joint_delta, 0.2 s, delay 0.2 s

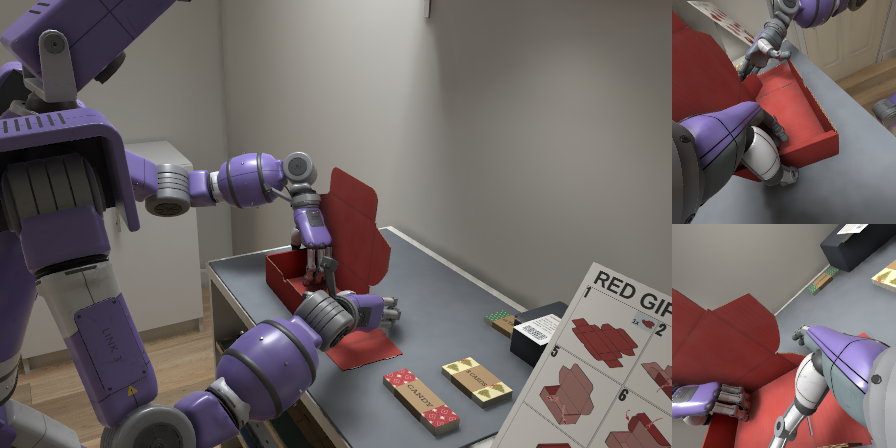R joints 33 30 -10 109 61 -44 63, 531 -109 885, 18 94 -28, 92 -26 -28, 96, tips 4 -34 107, 22 130 107, 4 131 108, -12 131 104. L joints 78 23 -41 73 77 -91 -49, 528 82 845, -17 6 -98, -7 99 8, 42, tips 15 -18 124, 21 -76 126, 4 -73 124, -12 -75 121. Torso joints 407. Base. Camera 40 -938 1411, 45 81 -37, 88 -48 2

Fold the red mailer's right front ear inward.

R464602589450756484320500t511497500i500500500m500500500r500500500 L500497496490496501497501t500499500i500500500m500497502r499498501 B500500500
